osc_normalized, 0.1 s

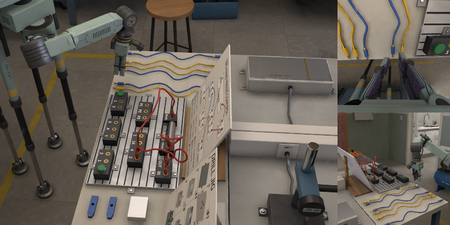R 562 126 84, -12 -14 -98, 56 -83 5, 24. Base. Camera 1672 -865 1199, -48 56 -68, 77 64 -2

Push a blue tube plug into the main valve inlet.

[0.018, 0.013, -0.081, 0.000, 0.000, 0.000, 0.60, 0.000, 0.000, 0.000]
